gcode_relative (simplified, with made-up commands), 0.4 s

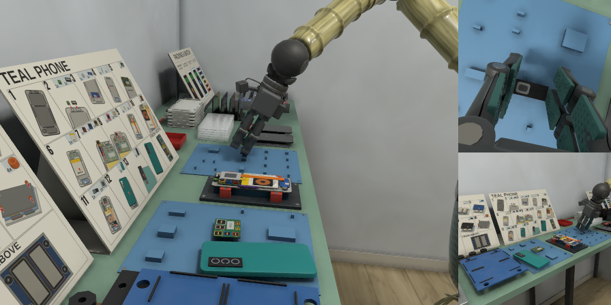R 683 39 49, 39 15 -91, 36 -93 0, 41. Camera 309 859 338, 42 -84 -34, -89 -46 4

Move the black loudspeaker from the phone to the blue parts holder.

G91 G1 X1.0 Y-0.6 Z-3.6 A0.0 B0.0 C0.0 S31.3
